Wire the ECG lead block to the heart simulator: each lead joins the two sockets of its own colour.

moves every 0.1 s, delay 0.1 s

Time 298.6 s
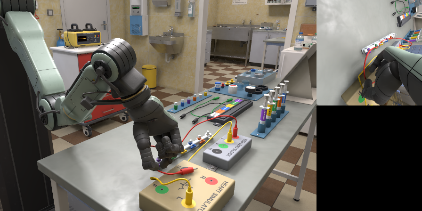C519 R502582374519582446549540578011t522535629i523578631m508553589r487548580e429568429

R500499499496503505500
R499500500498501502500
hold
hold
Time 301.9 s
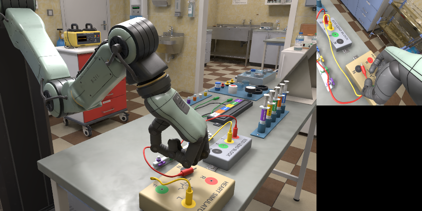C519 R509574370488598518591518463009t522537629i524576630m508553590r486548580e434558420

R500503500505528486500
R500504500503526487500
R500504500501523489500
R500504500500519491500
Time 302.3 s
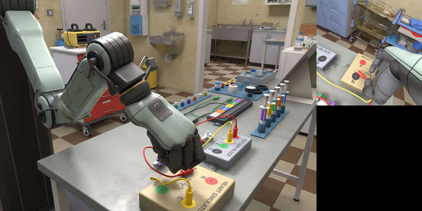C519 R511575370516596523571505430009t522537629i524576630m508553590r486548580e427568428

R500504501500515492500
R500504501500510495500
R500503500500506497500
R501502500
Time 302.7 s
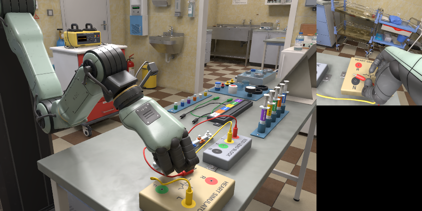C519 R511576370530593519556498417009t522537629i524576630m508553590r486548580e423573433

R500501500
hold
hold
R505508502499500500500
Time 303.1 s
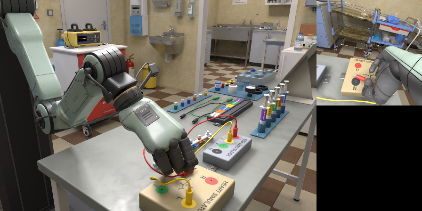C519 R511577370531593518555498416009t522537629i524576630m508553590r486548580e423573433

R509515505
R510517506
R509514505
R506511503
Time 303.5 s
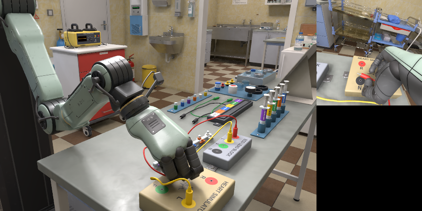C519 R516583372531593518555497417009t522537629i524576630m508553590r486548580e423575436

R503507502
hold
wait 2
Rt499503501i500497501
Rt500504501i501496501
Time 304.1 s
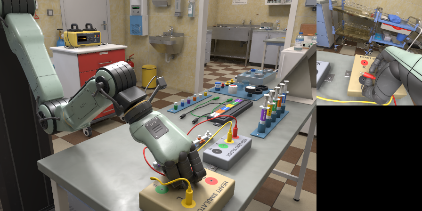C519 R516585373531593517555497416007t522537628i524575630m508553590r486548580e423575437

Ri501495500
Rt500503500i501495500
Ri500495500
Rt499502500i500495500
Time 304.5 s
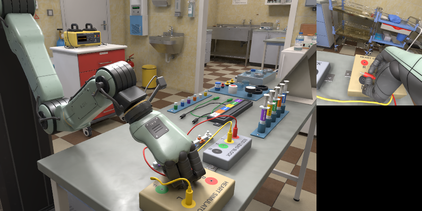C519 R516585373531593517555497416001t523541629i525570631m508553590r486548580e423575437

R500503500t500500499i500498498m500500499
Rt500505497i501494496m500500496r500500497
Rt501510495i502490494r500500496
Rt501511495m500500496
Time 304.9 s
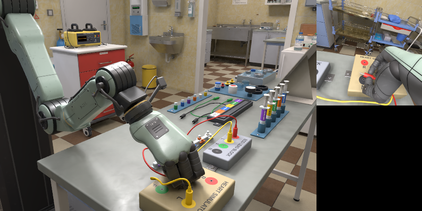C519 R516585373532593517555497416000t523541628i525567630m508553587r486548578e423575437

Rt501512495i502490495m500500496r500500497
Ri502490495m500500496r500500497
Rm500500496r500500497
Rm500500496r500501497
